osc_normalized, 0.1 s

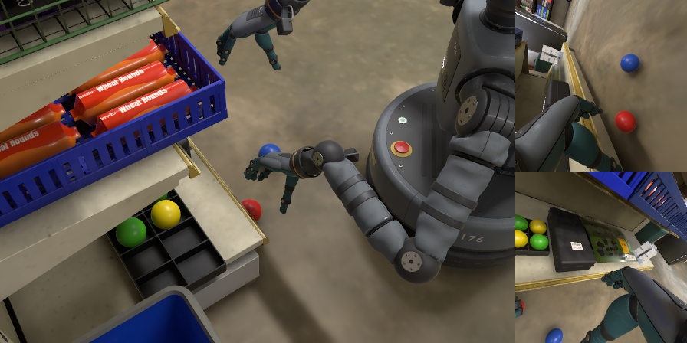R 518 -1 379, 0 0 -100, 100 0 0, 96, tips 15 -12 123, 21 106 124, 4 106 125, -13 107 122, -28 104 102. L 438 166 154, 29 30 -91, -67 74 3, 93, tips 15 8 124, 21 -97 127, 4 -102 125, -13 -103 122, -27 -98 106. Camera 320 877 1160, 12 -60 -79, -98 -19 -1

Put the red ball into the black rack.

[0.000, 0.000, 0.000, 0.000, 0.000, 0.000, -1.00, 0.000, 0.000, 0.000, 0.000, 0.000, 0.000, 0.000, 0.000, 0.000, 0.000, 0.000, 0.000, 0.000, 0.000, 0.000, 0.037, -0.071, -0.083, 0.042, -0.019, -0.074, -0.93, 0.000, 0.000, 0.000, 0.000, 0.000, 0.000, 0.000, 0.000, 0.000, 0.000, 0.000, 0.000, 0.000, 0.000, 0.000]
